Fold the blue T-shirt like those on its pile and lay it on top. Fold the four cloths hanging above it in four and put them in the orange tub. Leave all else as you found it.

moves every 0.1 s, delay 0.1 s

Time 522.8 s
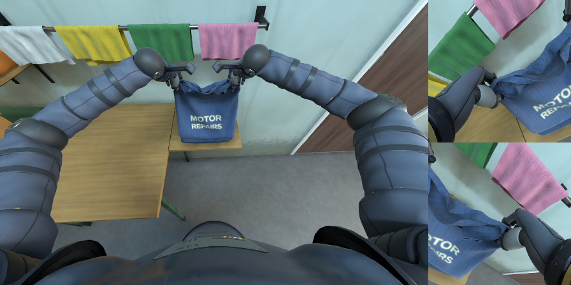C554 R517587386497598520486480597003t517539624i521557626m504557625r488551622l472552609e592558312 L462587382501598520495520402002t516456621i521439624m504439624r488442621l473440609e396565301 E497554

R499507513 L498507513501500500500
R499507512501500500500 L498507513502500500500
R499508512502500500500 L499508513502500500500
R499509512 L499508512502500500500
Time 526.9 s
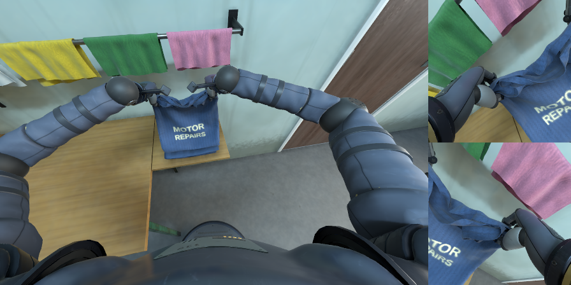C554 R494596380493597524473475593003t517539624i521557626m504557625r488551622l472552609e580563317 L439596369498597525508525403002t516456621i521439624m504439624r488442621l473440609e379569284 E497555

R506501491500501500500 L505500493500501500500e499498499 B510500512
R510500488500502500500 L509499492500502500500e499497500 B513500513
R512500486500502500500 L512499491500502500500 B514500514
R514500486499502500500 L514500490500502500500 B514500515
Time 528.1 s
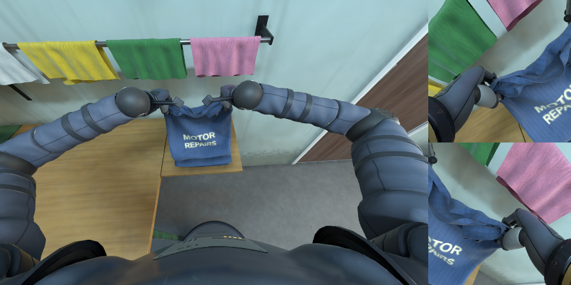C554 R510596363495597525482475595003t517539624i521557626m504557625r488551622l472552609e596565309 L455596357501597524499524403002t516456621i521439624m504439624r488442621l473440609e382571287 E497554

R509499494499502500500 L509499498500502500500 B504500505
R507499496500502500500 L507500500500502500500
R507499498 L506499500
R506499499 L505499500501501500500
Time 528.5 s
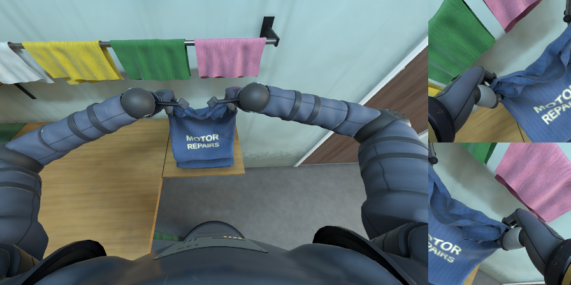C554 R514596361496597524485475596003t517539624i521557626m504557625r488551622l472552609e599565307 L458596357501597524496524403002t516456621i521439624m504439624r488442621l473440609e384571288 E497554

R503500499 L504499501
hold
R500500500
hold
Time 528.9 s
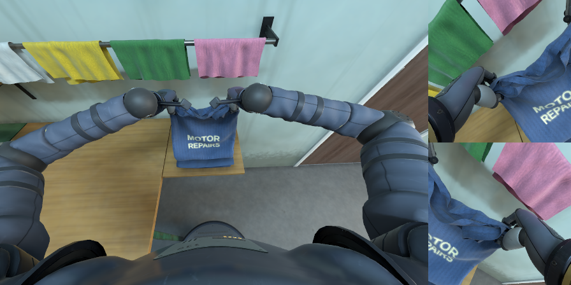C554 R515596361496597524485475596003t517539624i521557626m504557625r488551622l472552609e600565306 L460596357501597525495525403002t516456621i521439624m504439624r488442621l473440609e384572290 E497554

hold
hold
R500500500500501500500
R500500500500500500500
hold
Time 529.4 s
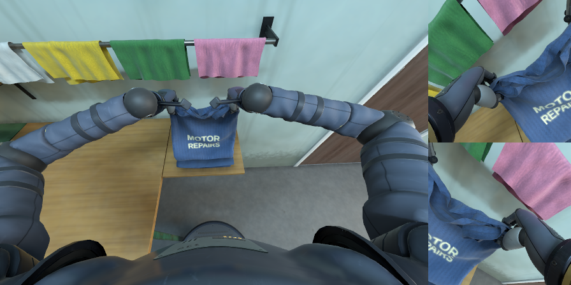C554 R515596361496597525486475596003t517539624i521557626m504557625r488551622l472552609e600565306 L459596357501597525495525403002t516456621i521439624m504439624r488442621l473440609e384572290 E497554

hold
hold
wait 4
R501497497 L501498498
R501495495 L501495495
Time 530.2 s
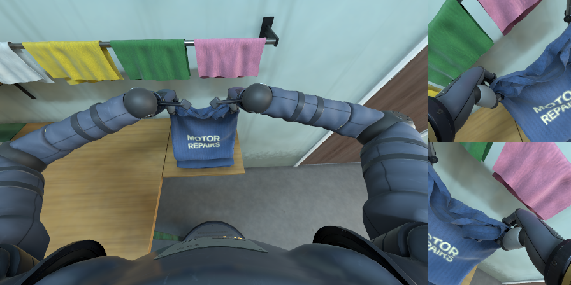C554 R515596361496597524485475596003t517539624i521557626m504557625r488551622l472552609e600565306 L459596357501597525495525403002t516456621i521439624m504439624r488442621l473440609e384572290 E497554

R501492492499500500500 L501492492499500500500
R501491490 L501491490498500500500
R502490489499500499500 L501490489
R502490488498500499500 L501490488498500500500
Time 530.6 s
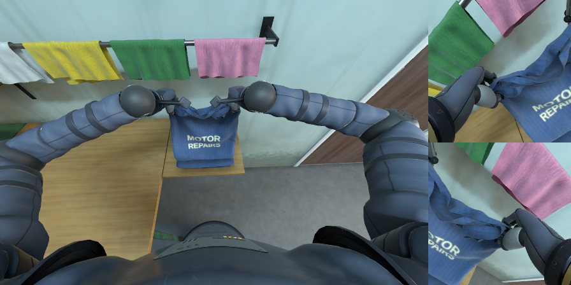C554 R516592356496597523485476596003t517539624i521557626m504557625r488551622l472552609e601563306 L460592353501597523495524403002t516456621i521439624m504439624r488442621l473440609e384570290 E497554

R502490488 L502490488
R501491488498500500500 L502491488499500501500
R501491489 L502491488498500501500
R501491489499500500500 L502491488498500500500
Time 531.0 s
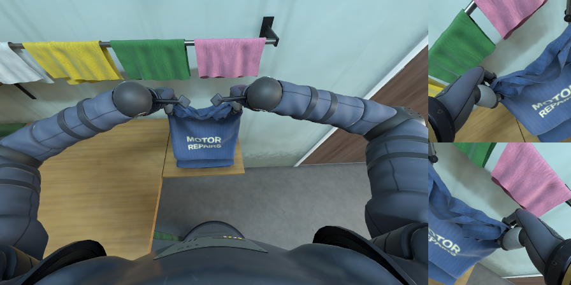C554 R516588351497598521485479597003t517539624i521557626m504557625r488551622l472552609e601561306 L461588348501598521495521402002t516456621i521439624m504439624r488442621l473440609e384568291 E497554

R502492488498501500500 L501492488498500500500
R502492487 L501492487
R502492488499500499500 L501492487498500500500
R501492489498499499500 L502492487
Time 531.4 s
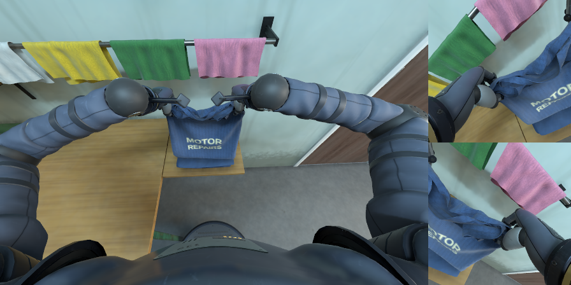C554 R517585347497598519486480597003t517539624i521557626m504557625r488551622l472552609e602560306 L461585343501598519495519402002t516456621i521439624m504439624r488442621l473440609e384567291 E497554

R501492489 L502492488498500500500
R501492488498500500500 L502493488498500500500
R501493488e499493501 L501493487498500500500
R501493488498500499500e500492501 L501493486e501493502
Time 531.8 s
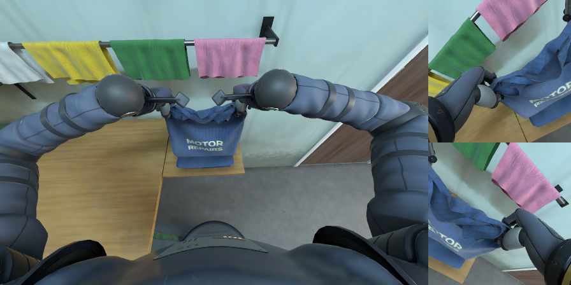C554 R518581341497599517485483597003t517539624i521557626m504557625r488551622l472552609e602557306 L462581337501599516495516401002t516456621i521439624m504439624r488442621l473440609e385565292 E497554

R502495488498500499500e501494500 L501495486498500501500e500493502
R501496488 L502496486e499495502
R502498488 L502498485
R501498488 L502499485
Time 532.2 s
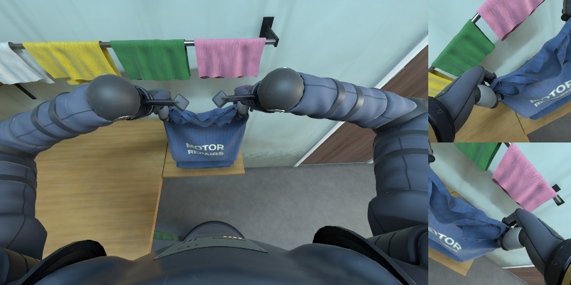C554 R518580336498599515485485598003t517539624i521557626m504557625r488551622l472552609e602555306 L462580332500599515495515401002t516456621i521439624m504439624r488442621l473440609e385563293 E497554

R501499488 L501499485
R501500488 L501499486
R501500489 L501500487e500496501
R501500491 L501500488e498493500
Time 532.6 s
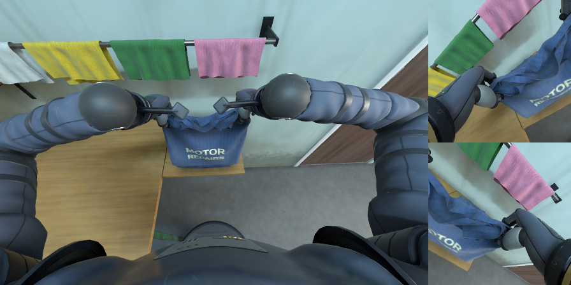C554 R519580331498599515485485598003t517539624i521557626m504557625r488551622l472552609e602555306 L463580326500599515495515401002t516456621i521439624m504439624r488442621l473440609e385563293 E497554

R501500494 L501500492e498491500
R500500496 L501499495499500500500e497491500
R500500498
hold
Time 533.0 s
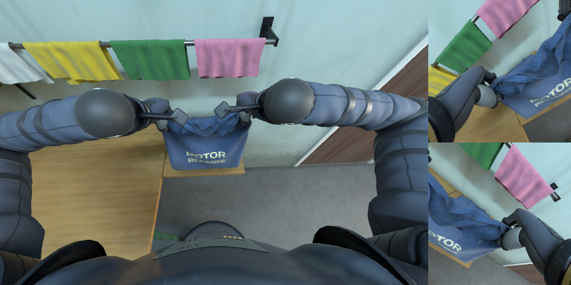C554 R519580329498599515485485598003t517539624i521557626m504557625r488551622l472552609e602555306 L463580322500599514495514401002t516456621i521439624m504439624r488442621l473440609e384559293 E497554

hold
hold
hold
hold
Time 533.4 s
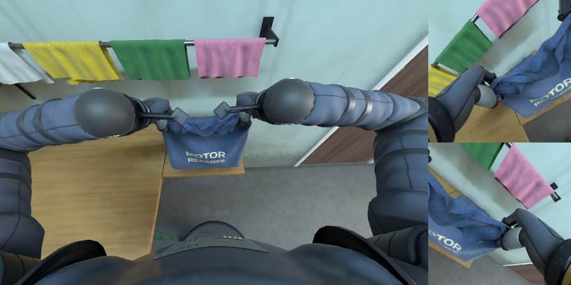C554 R519580329498599515485485598003t517539624i521557626m504557625r488551622l472552609e602555306 L463580322500599514495514401002t516456621i521439624m504439624r488442621l473440609e384559293 E497554

hold
L500500500
R500503500 L500503501501500500500
R500506501 L500507503
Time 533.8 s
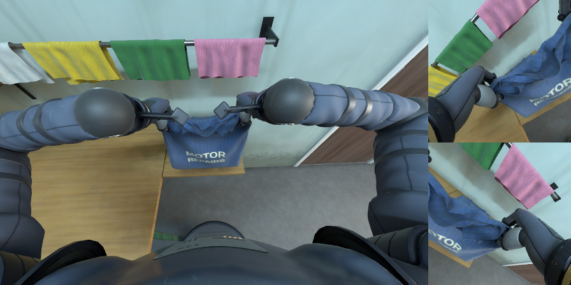C554 R519580329498599515485485598003t517539624i521557626m504557625r488551622l472552609e602555306 L463580323500599514495514401002t516456621i521439624m504439624r488442621l473440609e384559293 E497554

R499509504501500500500 L499510505502500500500
R499511507502500501500 L498511508502500500500
R499510509502500501500 L497509511502500499500
R499507511 L498506514
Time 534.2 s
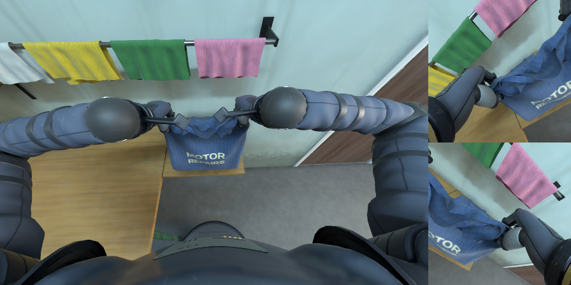C554 R519585331497599517485483597003t517539624i521557626m504557625r488551622l472552609e603558305 L463584325501599517495517402002t516456621i521439624m504439624r488442621l473440609e383562292 E497554

R498504513501500500500 L498504515501500500500
R498503514501500500500 L498504516
R499502514 L498503516501500500500
R499502514501500500500 L499502516
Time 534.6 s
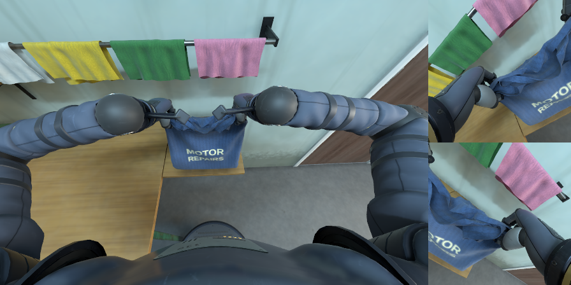C554 R518586337497598518485482597003t517539624i521557626m504557625r488551622l472552609e603560305 L462587332501598518495518402002t516456621i521439624m504439624r488442621l473440609e382564290 E497554

R498503514 L499502516501500500500
R499503515501500500500 L499503515
R499504514e501500500 L498504515502500500500
R498505513501500500500 L498505515
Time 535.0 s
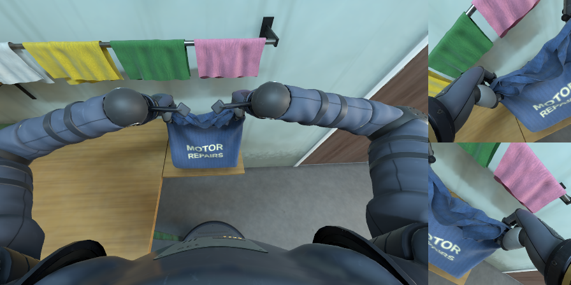C554 R517588344497598519485481597003t517539624i521557626m504557625r488551622l472552609e602561305 L462588339501598519495519402002t516456621i521439624m504439624r488442621l473440609e382565290 E497554

R498506513502500501500 L498507514502500500500
R498507513502500501500 L498508514
R499509513502500500500 L498508514502500500500
R498509513502500500500 L498508513e499501499
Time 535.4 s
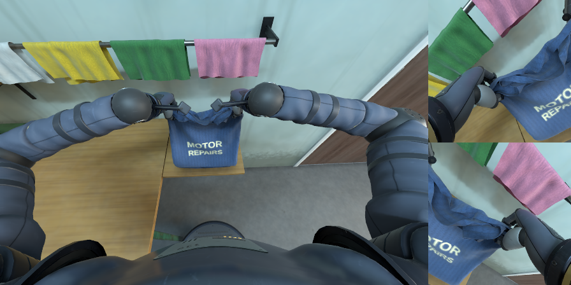C554 R517591350497598521485479597003t517539624i521557626m504557625r488551622l472552609e602562305 L461591346501598521495521402002t516456621i521439624m504439624r488442621l473440609e383566290 E497554

R499509513502500500500 L498509513502500499500
R498509512502500501500 L498509513
R498510512 L499510512502500500500
R499510512501500500500 L499510512
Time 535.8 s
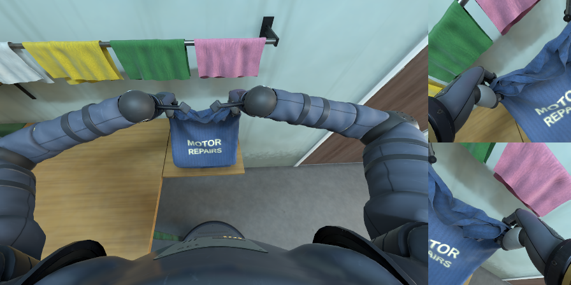C554 R516596356496597524486476596003t517539624i521557626m504557625r488551622l472552609e601565306 L460596352501597524495524403002t516456621i521439624m504439624r488442621l473440609e383568289 E497554

R499510512 L498509513
R499510512e499501501 L498510513
R498510512 L498510513
R498509512 L499510512
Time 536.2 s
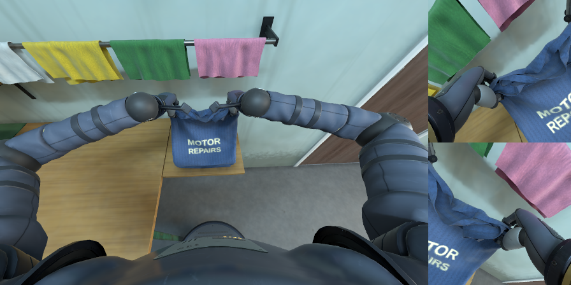C554 R515599361497597524485475596003t517539624i521557626m504557625r488551622l472552609e600566306 L459599357501597524495524403002t516456621i521439624m504439624r488442621l473440609e383570289 E497554

R498511511 L499510512
R499511511 L499511512
R499510512 L498511512
R499510512 L498511511
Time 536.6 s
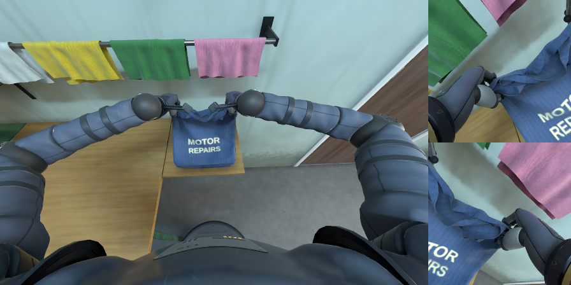C554 R515604366497597524485476596003t517539624i521557626m504557625r488551622l472552609e598568307 L459604363501597524495524403002t516456621i521439624m504439624r488442621l473440609e385572290 E497554

R499511511 L498511511
R499512510 L498511512
R499511511 L499511512
R499511511 L499511511e503500503
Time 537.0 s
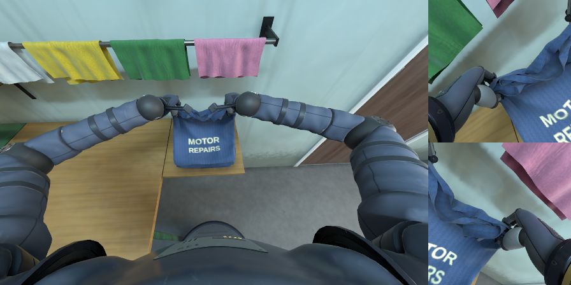C554 R514610371497597524485476596003t517539624i521557626m504557625r488551622l472552609e596571307 L458610369501597524495524403002t516456621i521439624m504439624r488442621l473440609e387574291 E497554

R499512511 L498512510
R498512510 L498512511
R498512510499500500500 L498512511499500500500
R499512511498500500500e494500503 L499512510498500500500
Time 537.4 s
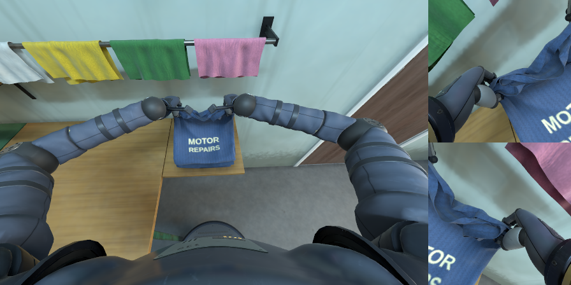C554 R513614375497597524485476596003t517539624i521557626m504557625r488551622l472552609e594572308 L457614373501597524495524403002t516456621i521439624m504439624r488442621l473440609e388575291 E497554

R499512511497500500500 L499512510497500500500
R499512511496500500500 L499513511496500500500
R499513510495500499500 L498513511495500500500
R498512510495500499500 L498512510494500500500
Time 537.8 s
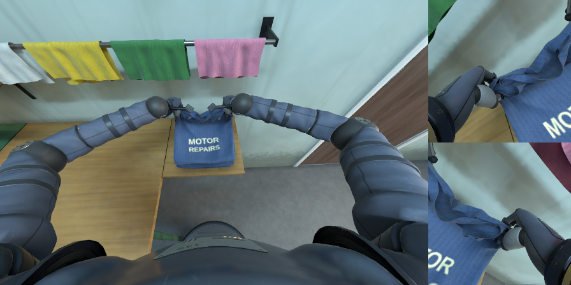C554 R513621381497598517485482597003t517539624i521557626m504557625r488551622l472552609e590573310 L457621378501598518495518402002t516456621i521439624m504439624r488442621l473440609e391576294 E497554

R498511510494500499500 L498511510494500501500
R499511510494500499500 L499511510494500501500
R499511509494500499500 L499511509494500500500
R499511508494500499500 L499511508494500500500
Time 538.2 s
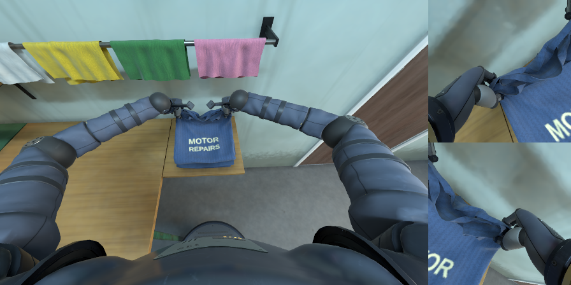C554 R512626384499600508485492598003t517539624i521557626m504557625r488551622l472552609e585574312 L456626382500600508495508400002t516456621i521439624m504439624r488442621l473440609e396577297 E497554

R499509507495500499500 L499509507495500500500
R499507506495500499500 L499507506495500500500
R499506505 L499505505
R500504503498500500500 L500504503498500500500
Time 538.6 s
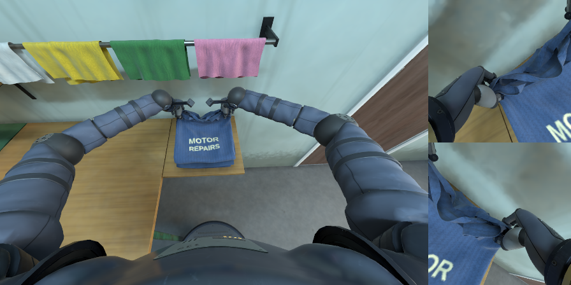C554 R512630387500600501485499599003t517539624i521557626m504557625r488551622l472552609e580574313 L456630384500600501495501400002t516456621i521439624m504439624r488442621l473440609e399577300 E497554

R500502501
R500500500
hold
hold
hold
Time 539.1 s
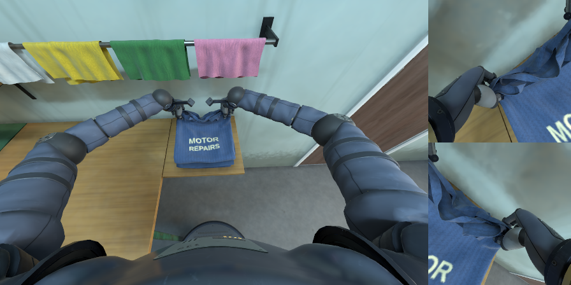C554 R512631387500600500485500599003t517539624i521557626m504557625r488551622l472552609e580574314 L456631384500600500495500400002t516456621i521439624m504439624r488442621l473440609e400577300 E497554

hold
L500500500
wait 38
R500502501499500500500 L499502501499500501500
R501504503497500500500 L499504503497500501500
R501506505496500499500 L499506505496500500500
R500507506496500499500 L499507506496500500500
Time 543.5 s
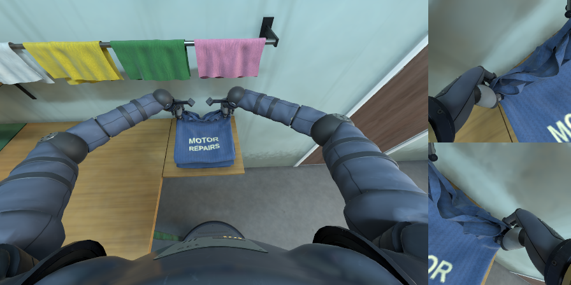C554 R512632388500600498485502599003t517539624i521557626m504557625r488551622l472552609e578574314 L455632385500600497495497400002t516456621i521439624m504439624r488442621l473440609e402577301 E497554

R500508506495500499500 L498508506495500500500
R501508506495500499500 L498508506495500500500
R501508506495500499500 L498509506495500500500
R501509506495500499500 L499509506495500501500
